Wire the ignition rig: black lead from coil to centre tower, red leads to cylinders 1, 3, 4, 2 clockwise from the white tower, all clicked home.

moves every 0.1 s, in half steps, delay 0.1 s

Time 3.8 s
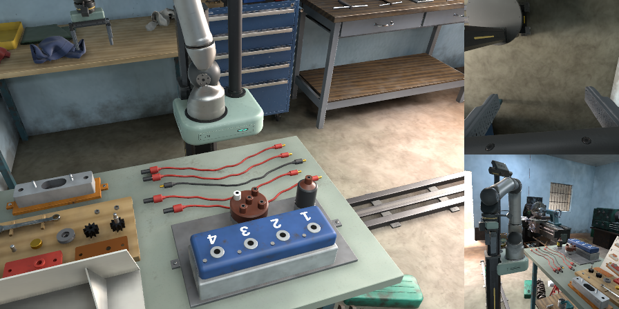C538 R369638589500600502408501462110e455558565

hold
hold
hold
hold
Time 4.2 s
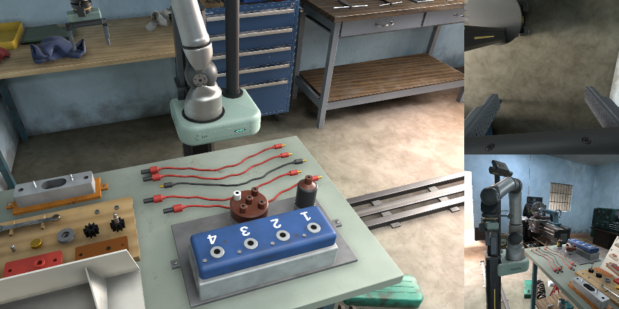C538 R368637589500600502408501462110e453558564

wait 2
E511500
E535500
E567501
E600501
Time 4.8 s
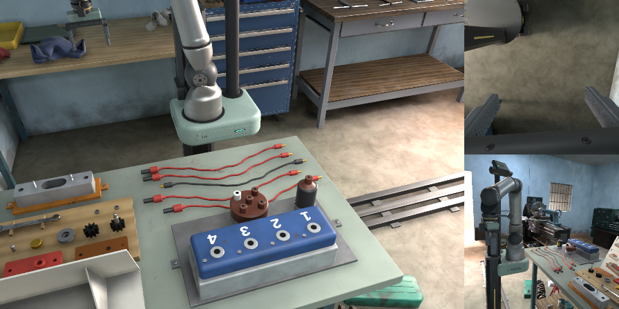C538 R367637588500600502408501462110e453558564

E624501
E637501
E636501
E621501
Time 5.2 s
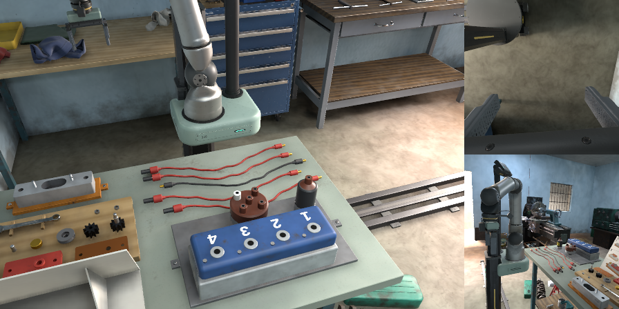C538 R367637588500600502408501462110e452558564

E595501
E560500
hold
hold
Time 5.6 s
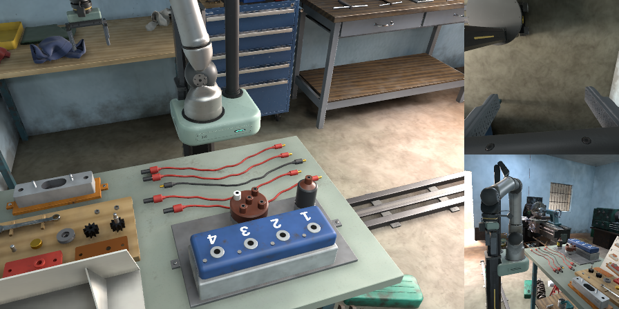C538 R367637588500600502408501462110e452558564

hold
hold
hold
hold
R503504478496504498460
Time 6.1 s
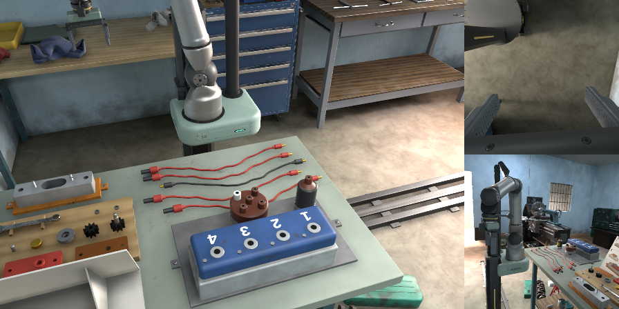C538 R367637588500600502408501462110e452558564

R508510453495508495500
R511516425491512493500
R516520403487514490500
R516522385485518488500
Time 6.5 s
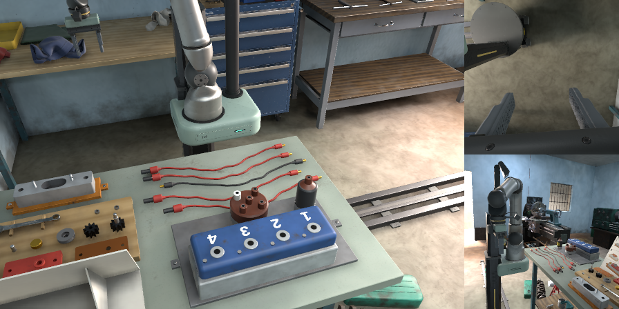C538 R369640576504600496405502468070e453558563

R520524373482520486500
R520526370482520486500
R520526370482520486500
R523526368484520486500
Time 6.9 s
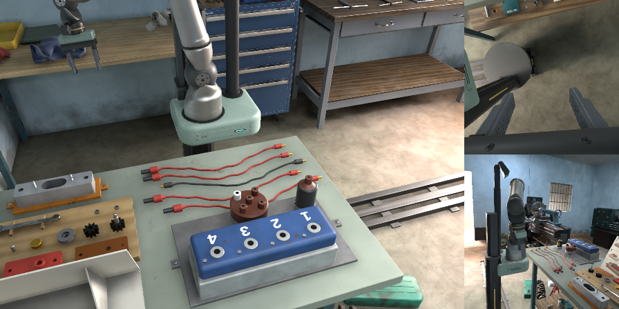C538 R374646548513598482402509482070e452558560

R528526371484520484500
R540526376488522482500
R549524379490522481500
R563524383495522479500
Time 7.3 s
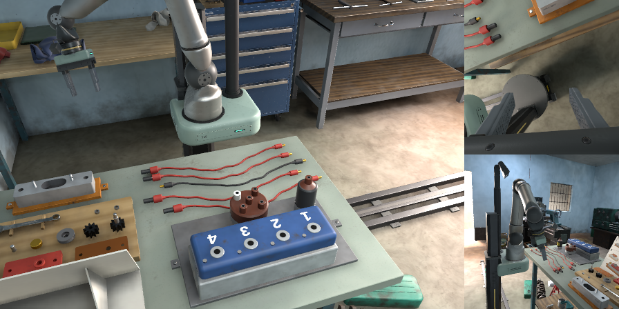C538 R381651520521593471402521497070e449559556

R570524390499522478500
R583524400503520476500
R590524406507520473500
R597522413510518471500e496504481
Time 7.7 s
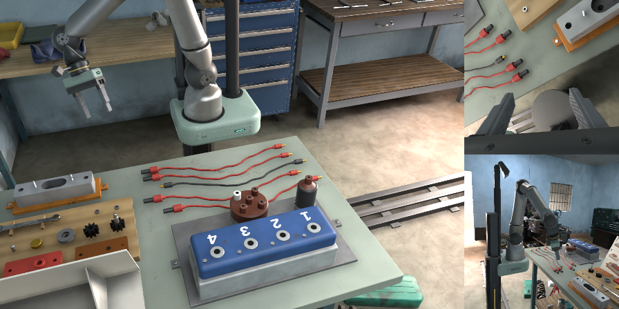C538 R398657496532589467408538513070e449559551

R601520418512518471500e496504481
R606520427513520473500e499504478
R611522431515518474500
R616522442519518474500
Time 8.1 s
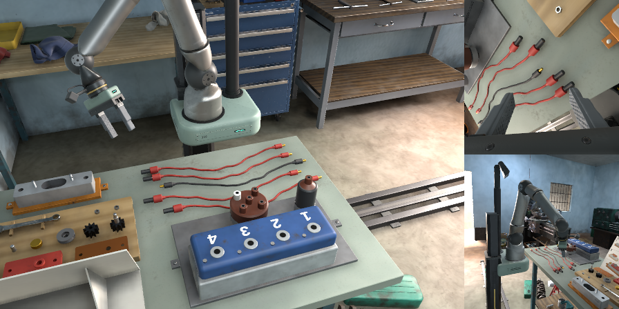C538 R421662479546584470421554530070e449560547

R621522453521518474500
R625524465525518477500
R626524475527518479500
R629522486529516481500
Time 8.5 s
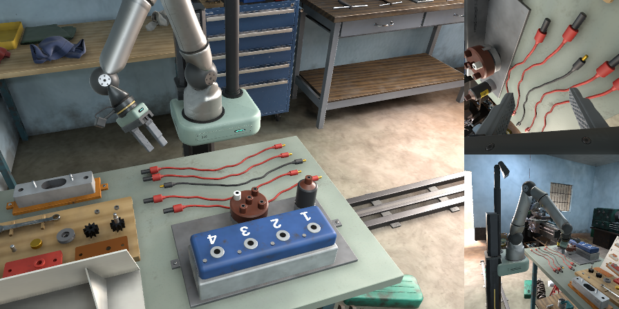C538 R448667469557579478437559550070e450561541

R629522496531514482500
R628524506532514484500
R627524516534516486500
R628524524536516486500
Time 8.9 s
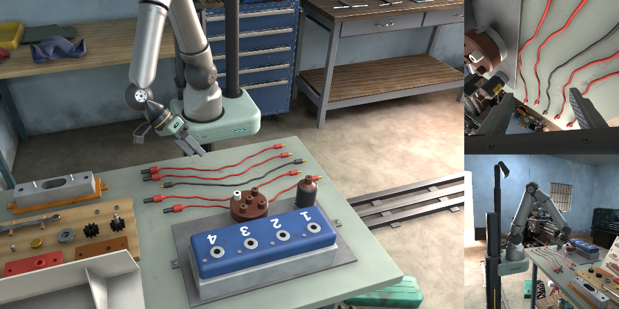C538 R477672469565575490452552571070e454562535

R627524534538514489500
R624524544537514491500e513508473
R619524551537514493500
R612522556539514495500
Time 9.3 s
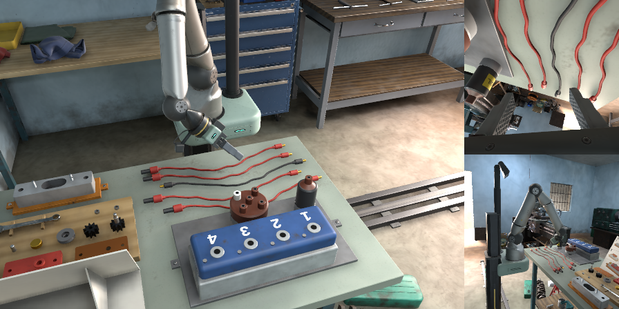C538 R505678477571571503464531588070e458563529

R607522560537512495500
R592518556533510496500
R575516548527508497500
R552510535518506498500
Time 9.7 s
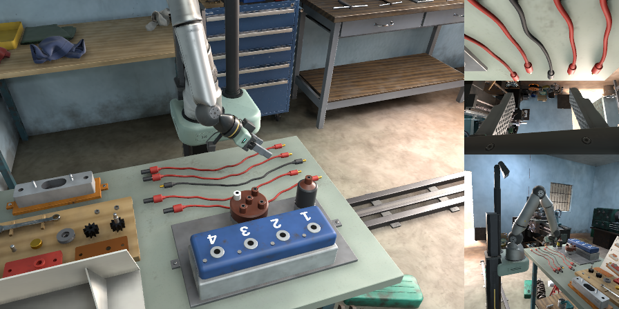C538 R527682490573566516473507596070e462565522

R533506522512504500500
R517502510
hold
hold
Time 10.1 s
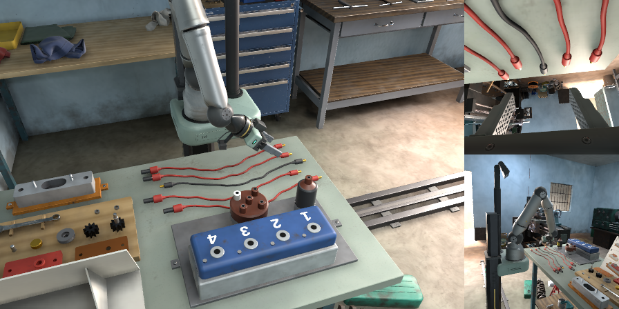C538 R534683494574565519475500597070e465567519

R513512506500500498460
R533528512500498498460
R550542516500498500471
R560548520500498500500
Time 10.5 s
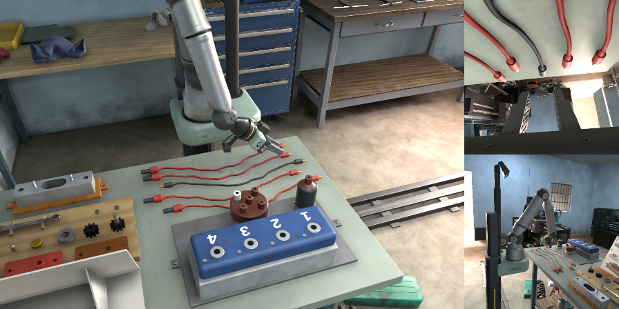C538 R539688495574564520474500597026e465569515

R558552519
R552550517
R541540513e509544447
R529530508
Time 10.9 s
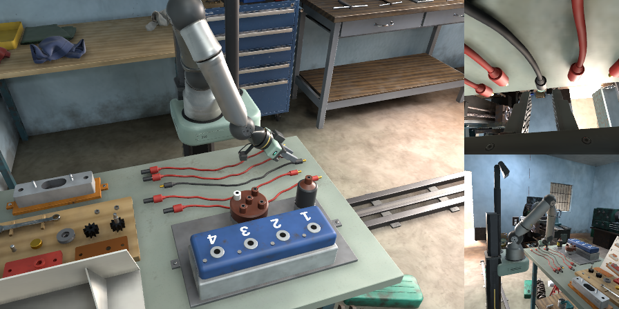C538 R551699500574564521473500596026e469579501

R520524504
R516522504
R510512503
hold
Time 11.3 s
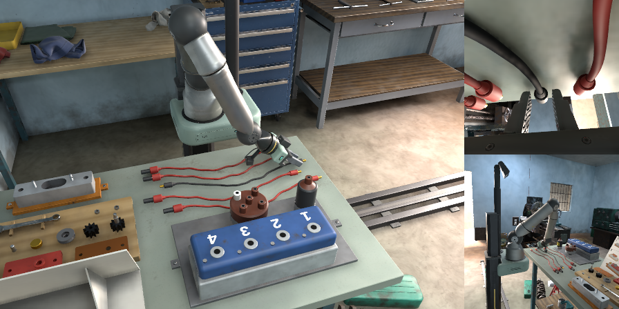C538 R555704501574564520473500596026e470585493

hold
hold
R500500498500500500474
hold
R500500500
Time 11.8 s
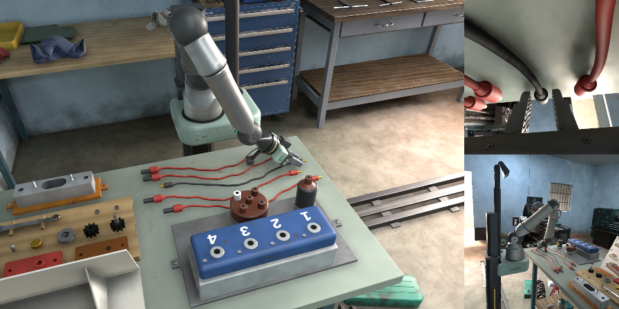C538 R555704501574564520473500596026e471586493

hold
hold
hold
hold
hold
